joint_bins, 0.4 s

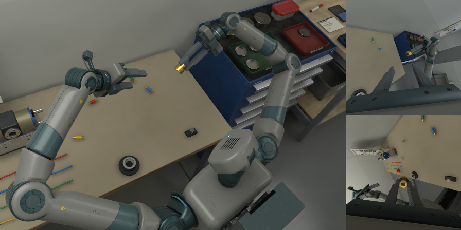R joints 107 63 -78 102 -35 73 -103, 524 -207 326, -1 85 -53, -53 -45 -72, 28. L joints 132 47 -95 104 -32 57 -136, 504 57 422, 7 -82 -57, -26 -56 78, 64. Torso joints 578. Camera -69 527 1316, 35 -45 -82, -62 -77 15

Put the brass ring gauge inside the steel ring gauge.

120 137 145 138 171 90 121 35 107 116 148 141 139 70 114 127 128
